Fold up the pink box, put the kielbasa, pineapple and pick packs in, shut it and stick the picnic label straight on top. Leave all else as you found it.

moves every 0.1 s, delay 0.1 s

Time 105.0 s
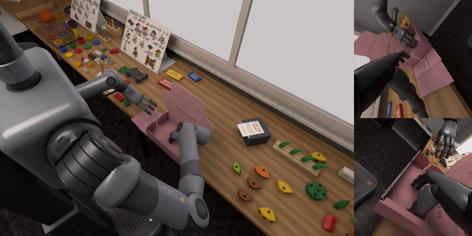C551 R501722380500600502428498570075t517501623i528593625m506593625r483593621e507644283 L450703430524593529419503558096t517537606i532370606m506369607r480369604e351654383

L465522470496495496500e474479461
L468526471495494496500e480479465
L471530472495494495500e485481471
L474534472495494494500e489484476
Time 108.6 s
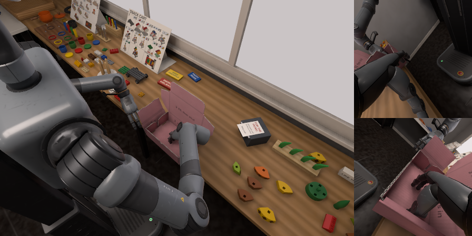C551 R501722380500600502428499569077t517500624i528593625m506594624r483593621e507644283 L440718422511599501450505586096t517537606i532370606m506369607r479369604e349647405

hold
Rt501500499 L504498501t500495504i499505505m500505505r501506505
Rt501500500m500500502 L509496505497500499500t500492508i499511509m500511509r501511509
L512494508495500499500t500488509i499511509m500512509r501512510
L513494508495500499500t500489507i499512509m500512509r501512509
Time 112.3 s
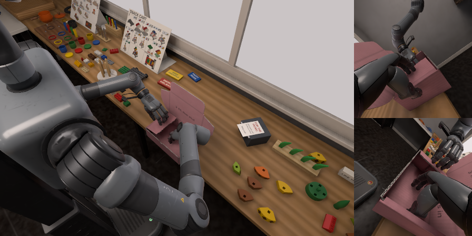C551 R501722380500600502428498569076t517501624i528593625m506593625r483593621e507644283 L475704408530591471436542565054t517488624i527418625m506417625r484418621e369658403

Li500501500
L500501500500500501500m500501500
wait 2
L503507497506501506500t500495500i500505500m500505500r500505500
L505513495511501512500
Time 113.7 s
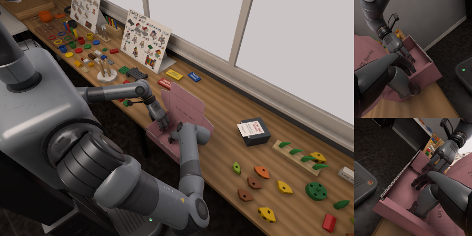C551 R501722380500600502428498569075t517502623i528593625m506593625r483593621e507644283 L476714407505600495430507571039t517481623i526426624m506424624r485428621e374658406

L498506503503501502500t500496500i500504500m500503500r500503500
L497504504501500502500t500496500i500504500m500503500r500503500
L497503504r500503500
L497502504500500500500t500497500i500504500m500503500r500501500
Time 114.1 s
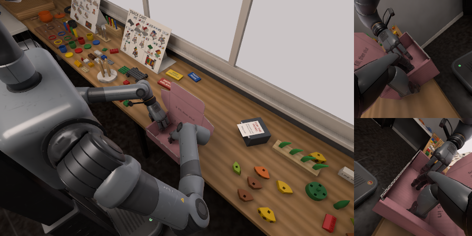C551 R501722380500600502428498569076t517501623i528593625m506593625r483593621e507644283 L475716408501600500431501572031t517476623i526429624m506427624r485431621e374657407

Rt500498500 L497501504499500499500t500496499i500505499m500503499r500501500
Lt500495499i499506499m500503500
Lt500494499i499508499m500504500
Lt500495499r500502499
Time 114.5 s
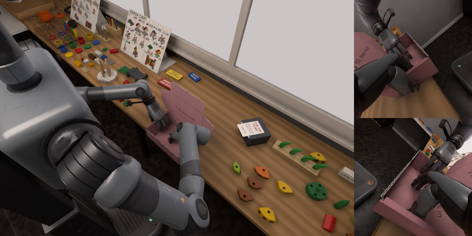C551 R501722380500600502428498569076t517501624i528593625m506593625r483593621e507644283 L474717409502600498431502572026t517472623i526430625m506429624r485431621e374657407

R500500501500500500500 L500500501t500495499i499509498m500504499r500502499
Lt501493499i499510498m500505499
Lt501492498i499510498m500505499r500501500
R500501499m500500499 Lt501490498i499510498
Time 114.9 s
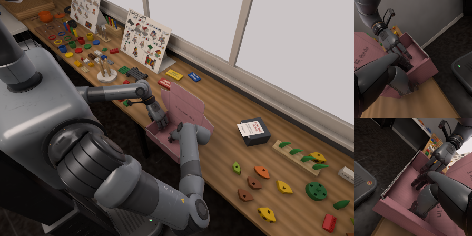C551 R501721381500600503428498569076t517501624i528593625m506593625r483593621e507645283 L474717409501600498431502572021t517470622i525432625m506432624r486433620e374657407

Lt501488497i499511498m500505499r500501500
R500503498499500500500 L499501500t501487496i499511497m500506498
R500506496497500500500 L498501501500499500500t502486496i499512497r500502500
R500507495 Lt502485495i499513496
R500507495498500500500 Lt502484495m500507498
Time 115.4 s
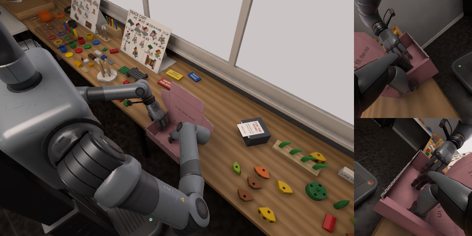C551 R500722380500600502428499569076t517501624i528593625m506594624r483593621e507644283 L474716409502600498430502572020t517469623i525433625m506432625r486433621e373657407

Rm500499501
Rm500498501 Lt503483494i499515495r500503499
Rt500497499 Lt503482494
L498501502500500500500t503481493i499515495m500508497
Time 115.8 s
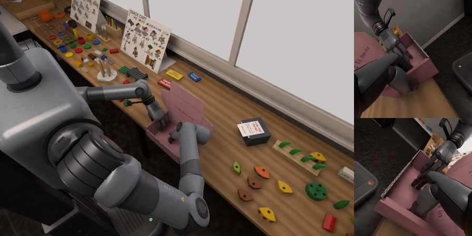C551 R500722380500600501428499570076t516501624i528593624m506594624r483593621e507644283 L474717409502600498430503571019t517468622i525433625m506433625r486433621e373657407

Rt501496499 L498501502498500498500
Rm500498502 L498500503496500496500t503479492i499517495
L497500503496499496500
R500507495m500498502 L498499503496499496500t503479492i499518494m500509497r500503499
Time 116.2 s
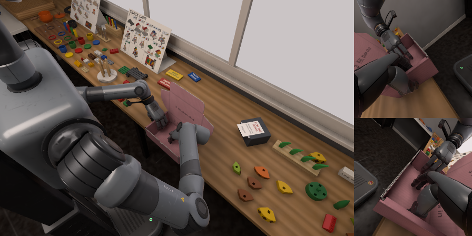C551 R500722380500600501428499570075t516501624i528593625m506594624r483593621e507644283 L474717409504600496430506571018t517467622i525434625m506433625r486434621e372657407

L499499502496500496500t504479492i499518494m500510497r500504499
L499498502496500495500
L500498501496500495500t504479491i499517494m500508497
Rt501496500 L501497501496500496500t504479491i499516494m500507498r500502500
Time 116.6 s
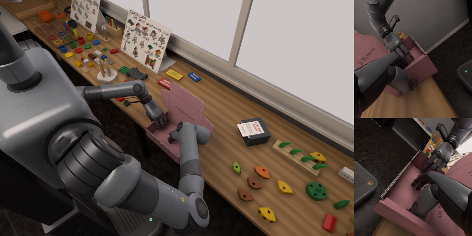C551 R500722380499600502428498569076t516500623i528593625m506593624r483593621e507644283 L472717410511599489430516570004t517461620i525440624m506439623r486437620e370657406

L500497501496500496500t504478490i499516494
L500497501497500496500t504477489i499518493m500508497
L500497501498500498500t504475488i498519492m500509496r500503499
Li498520492m500510496
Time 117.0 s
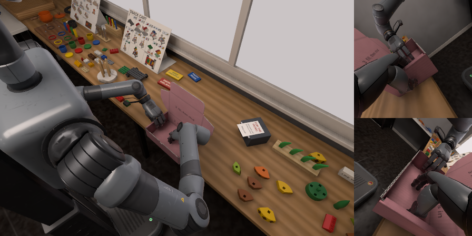C551 R500722380499600502428498569077t516499624i528593625m506592624r483593621e507644283 L472717410517597484432523569004t517460621i525440624m506440624r486438620e369657405

Rt501499499 Lt505474487i498521492
Rm500500501 Lt505472486i498522491m500511496r500503499
hold
Rt501498500
L501500500502500502500
R500507496497500499500 L502502499506500507500t505471485i498522490m500512495r500503499
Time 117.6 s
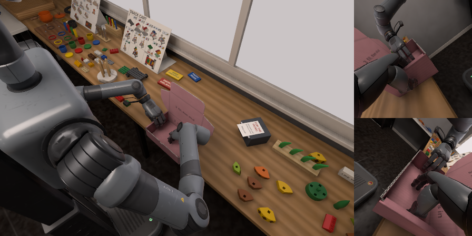C551 R500722380499600502428498570075t517501623i528593625m506593624r483593621e507644283 L473716410517597483432524569003t517460621i525441625m506440625r486438620e370657405

R500507496 L502503498509500510500
Rm500500502 L502505498510500510500
L502507498510500511500
L502509498511500511500
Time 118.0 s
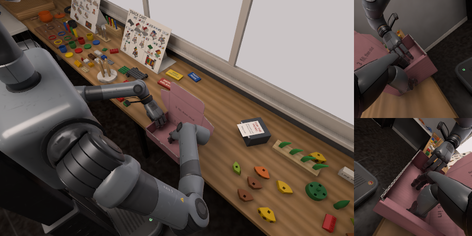C551 R500722380500600502428499570076t517500624i528593625m506593624r483593621e507644283 L473717410506600494430508571003t517461621i525441625m506441624r486439620e372657407

L502510499508500509500
Rt500498500m500500501 L501510500504500505500
hold
hold
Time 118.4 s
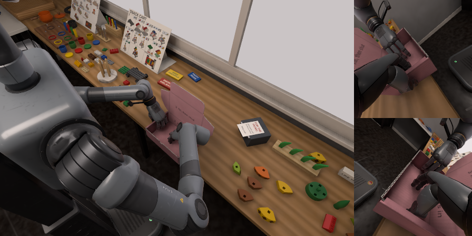C551 R500721380500600502428499570076t517500624i528593625m506593625r483593621e507644283 L473717410496600506430493571003t517462622i524443624m506442624r486441619e375657408

hold
L500506501498500500500t502483493i499511496m500505498
L500501501497500499500t500499500i500501500m500501500
Rt500499499 L500491501t500501500i500499500m500499500r500499500
L501480500499500500500t500501500i500498500m500498500r500498500
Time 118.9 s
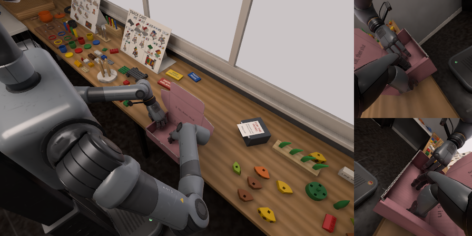C551 R500721380500600502428499570077t517500624i528593625m506593625r483593621e507644283 L473717410496600504430495571005t517463622i524442624m506442624r486441619e374657408

L501469500498500502500t500501499i500498499m500498499r500497500
L500465501496500504500t500502499i500498499m500498499r500496500
L498472505495500505500t500509500i501492500m500492500r499490501e505497508
L494482508496500504500t500511501i501491501m500491501r499490501e503498506
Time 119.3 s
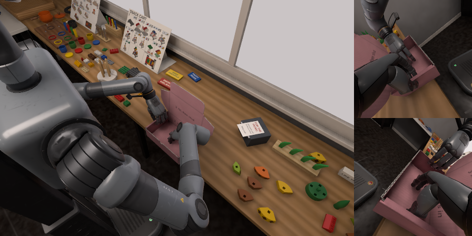C551 R500722380500600502428499570075t517502623i528593625m506593625r483593621e507644283 L473705410494600501430495571010t517466622i525440624m506439624r486438619e374655411

Rm500500501 L493491509497500503500r499493501e499498504
Rt499497499 L494499508r500499501
Rt499497499 L497506505t500502501i500498500
Rt499496500 L499510502m500499500
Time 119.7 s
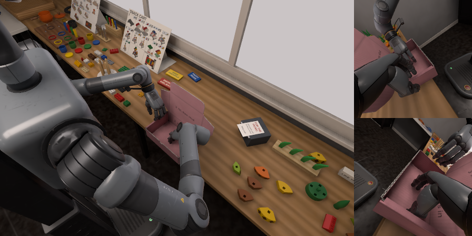C551 R500722380500600502428499570074t517502623i528593625m506593625r483593621e507644283 L470700413490599497430495571029t516476623i526431625m506431624r485429620e374654413

Rm500501501 L500511500
L500510500
L499510501r500499500
Lm500497502
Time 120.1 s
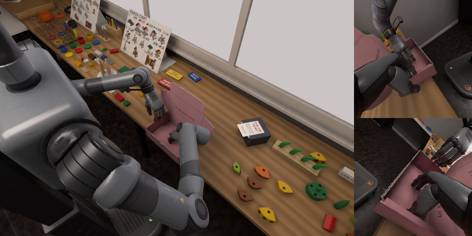C551 R500722380500600502428499570076t517500624i528593625m506593624r483593621e507644283 L470702414491599496430496571029t516477624i526431624m506432623r485431621e374655413

Li500498501m500496502
Rt500498500
L499510502i500497501m500495502
L499512502m500495503
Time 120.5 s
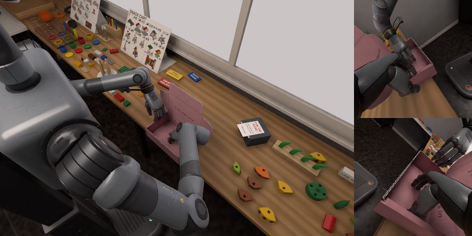C551 R500722380500600502428499570077t516500624i528593625m506594624r483593621e507644283 L470702414491600496430497571029t516477624i526431624m506432623r485430621e374655413

Rt501499499m500499501 L498515502501500502500m500494503r500499501
Rt501499500i500499501 L498517502i500496501
Rt501505501i500496501m500497501 L498519503m500493504
Rt501510501i500493501m500496500 L498519503i500496502m500492504r500498500
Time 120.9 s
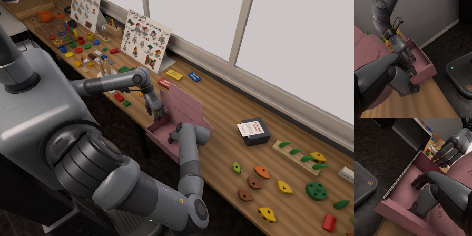C551 R500722379500600502428499570076t516501624i528593625m506594624r483593621e507644283 L470702413493600496430497572028t516477624i526431624m506433623r485430621e374655412

Rt501512500m500495500 Li500495502
Rt501516500i499491500m500494500 Lm500490505
Rt501512500i499492500 Li501494502r500500501
Rt501504500i500496500m500499500 Lm500489505r500501500
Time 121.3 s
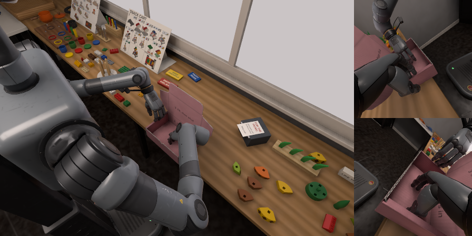C551 R500721379500600501428500570067t516507624i528591625m506591624r483593621e507644283 L470703413493600496430498572028t516477624i525432624m506433623r485428621e374655412

Rt501499500i500499500m500501500 Li501493502m500488505e497493512
Rt501497500i500501500 Le495483526
Rt501495500m500502500 Lm500487506e496479531
Rt501494500i500502500 L498519503i501492502m500486506e498478530
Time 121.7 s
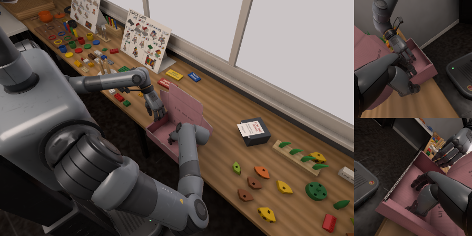C551 R500721379500600500428500570063t516510624i527589625m506590624r483593621e507644283 L470702413493600496430498572028t516477624i525432625m506433623r485429621e372651418

Le501477528
Rt500495500i500503500 Li501491501m500485505e503476527
Rm500502501 L498516503t500502500i501489501m500482505r500498500e505477523
L497504504t500507500i502482500m500474504r499493500e502483516
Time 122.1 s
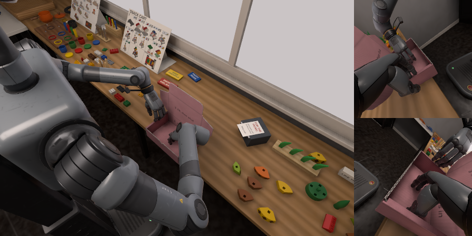C551 R500721379500600501428500570068t517505624i527589625m506591624r483593621e507644283 L470703413493600496430498572028t516477624i525432625m506433623r485429621e372640431

L495490507500499502500t500513500i502475499m500467502r499488500
L487478517497499495500t500516500i501487499m500463500r499486500
Rt500499500 L478472528495498488500i500496500m500489498r499488500
L474479536493497484500m500507498
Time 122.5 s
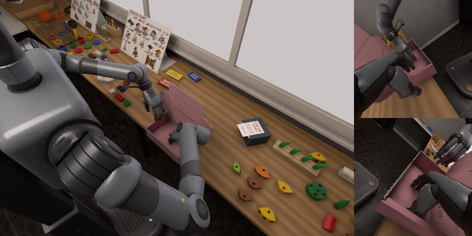C551 R500722379499600500428499569072t518503624i528591625m506592624r483593621e507645283 L467698417495600495429500571066t516488624i528409625m506401626r484418621e367632436

L479488542492497484500i500503500m500514499
L492498548492498488500m500510500
L503505551493499491500m500505500
Rt499500500 L513508549493499493500
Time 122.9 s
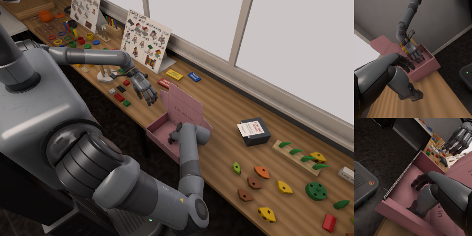C551 R500722379500600501428499569072t518503624i528591625m506592624r483593621e507644283 L459691434518597484430524567068t516495624i527412625m506409625r484411621e355626435

L520509544493499494500
L531509530494499494500
L539508513495499494500
Rt499501500 L539506490496499496500
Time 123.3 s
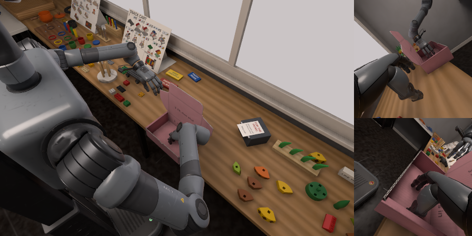C551 R500722379500600501428499569072t518503624i528591625m506592624r483593621e507644283 L468694452529592474433539563067t516495624i527412625m506411625r484411621e370634436

L530503476498500498500
Rm500500501 L508502479499500498500
L489502488498499497500
L481502489497499496500e477500493
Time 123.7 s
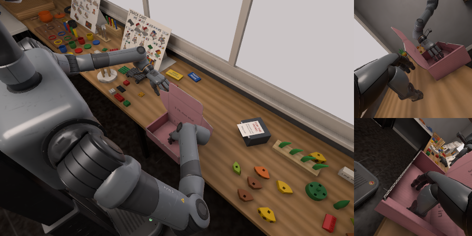C551 R500722379500600501428499569072t517503624i528591625m506592624r483593621e507644283 L480695444533589469435545561067t516495624i527412625m506411625r484411621e377639434

Ri500499500 L482502484497500496500
L487502479498498498500
Ri500501500 L491502476498495499500
L495500473499490499500i500498500
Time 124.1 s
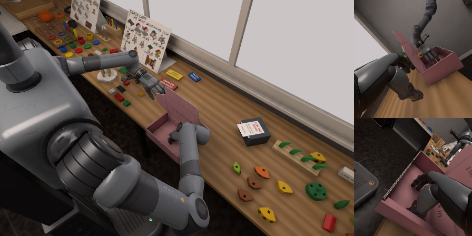C551 R500722379500600501428499569072t517502624i528591625m506591624r483593621e507644283 L473695438538586467436550558066t516495624i527413625m506411625r484411621e367639430

Rt500500499m500501501 L498499470500485500500
L502499466500482501500i500495500
L505499465501482501500i501494500
L507497472501485501500i501494500e483488498
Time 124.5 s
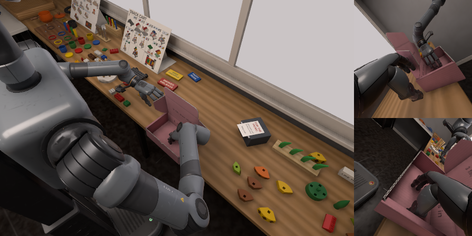C551 R500722379499600501428499569072t517503624i528591625m506591624r483593621e507644283 L471695428543586474427551546065t516495624i527415625m506411625r484411621e354638423

Rt499498500 L508496481500488501500i501494500
L508497486500489502500m500498500
L508496483501490501500i500500499m500497500e494508487
L510495481501490500500i500502500m500496500e494527463
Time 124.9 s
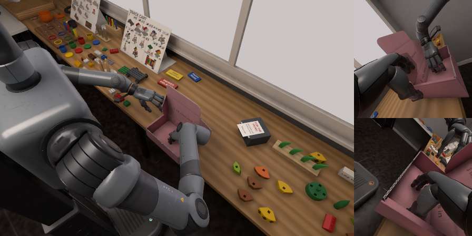C551 R500722379499600501428499569071t517503624i528590625m506591624r483593621e507644283 L473694418546588484417548528067t516495624i528409625m506414624r484411621e348634423

L513496484500487501500i500503500e500543438
Ri500502500 L515498487501484503500m500495500e509545424
L516500489501483503500e517538421
L518501489501482503500e526529420
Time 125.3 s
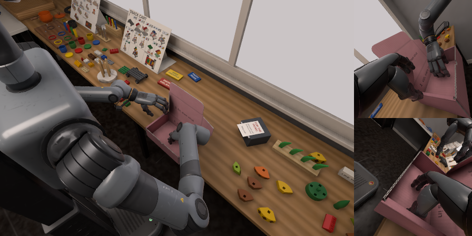C551 R500722379499600501428499569071t517503624i528590625m506591624r483593621e507644283 L477692411546588493413547513067t516495624i527411625m506413624r484411621e348649400

L523503491500479503500e538522417
L527503493500476503500e546513421
L528503498501477502500e547505436
L524503502501481501500e540499455
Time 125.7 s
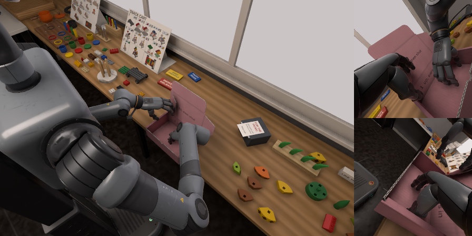C551 R500722379499600501428499569071t517503624i528591625m506591624r483593621e507644283 L486693407542590508411543482068t516495624i527412625m506410624r484412621e363659366

L514503503500489500500m500501500
L502502499500497500500m500502500
L489501491m500502500r500498500e484497500
L477501485r500498500e468493503
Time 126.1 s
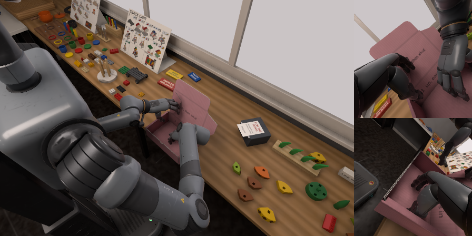C551 R500722379499600501428499569071t517503624i528591625m506591624r483593621e507644283 L492693407540590516416543467068t516495624i527412625m506410624r484413621e372658353

L468499486e459489506
L461497492e453485511
L457496500r500501500e452481512
L460496504e460480507
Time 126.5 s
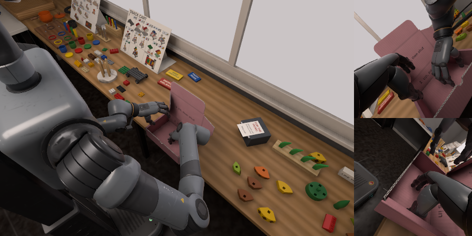C551 R500722379499600501428499569071t517503624i528591625m506591624r483593621e507644283 L478692402540590516416543467067t516495624i527412625m506412624r484411621e355653356

L477498504e478487503
Le494496501
hold
hold
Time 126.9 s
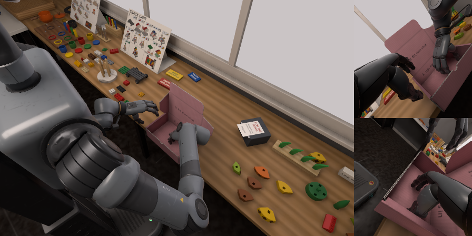C551 R500722379499600501428499569071t517503624i528591625m506591624r483593621e507644283 L467691403540590516416543467067t516495624i527412625m506412624r484412621e344647357

hold
hold
R501493499t500501500i500497500m500497501r500496500 L501501491499508503500t501502500i500498500m500498500r500498500
R501476499t500510500i499492500m500494500 L502502481499515505500t501505500i500496500m500495500r500495500
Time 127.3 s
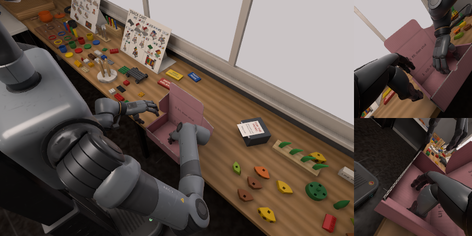C551 R500722379499600501428499569071t517503624i528591625m506591624r483593621e507644283 L467691403540590516416543467067t516495624i527412625m506412624r484412621e345648357

R499454505t501524499i499484499m500490499 L503503480498518506500
R499442503500501500500t502536494i498480498m500489498 L505504483498517507500
R513450487501503504500t500493500i501506500m500503500r500499500 L512505488498515509500i500499500
R529463468503505510500 L520506493498512511500
